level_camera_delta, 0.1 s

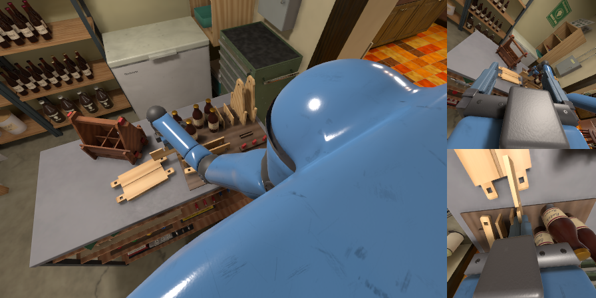R -260 758 500, 0 100 2, -48 -2 88, 5. L -442 434 -121, -27 13 95, 79 -53 30, 94. Base. Camera 878, 0 84 54, 100 0 0

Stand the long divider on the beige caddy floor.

R455504471499497500495 L500500500 B500500500
